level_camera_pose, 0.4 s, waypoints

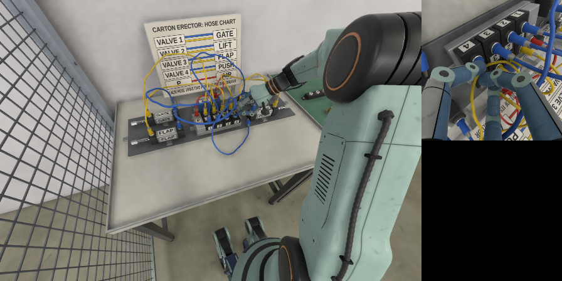R 119 452 513, -68 73 9, -64 -64 43, 6, tips 0 -18 147, -7 -7 134, -2 5 143. Base. Head -17 53. Camera 553, 0 80 60, 100 0 0
R530613378432573509436436543006t500500500i500500500m500500500 B500500500 E500500

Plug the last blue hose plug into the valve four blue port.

R531612378432573509436436543033t500493500i529519513m475510504
